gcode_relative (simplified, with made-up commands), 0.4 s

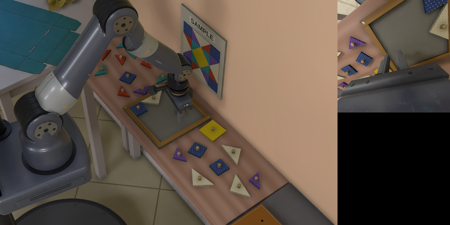R 507 22 60, 0 0 -100, 0 100 0, 24. Base. Camera -40 -1082 1496, 28 59 -76, 90 -43 -1

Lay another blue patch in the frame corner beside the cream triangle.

G91 G1 X16.4 Y-86.5 Z0.2 A0.1 B0.2 C16.3 S24.4
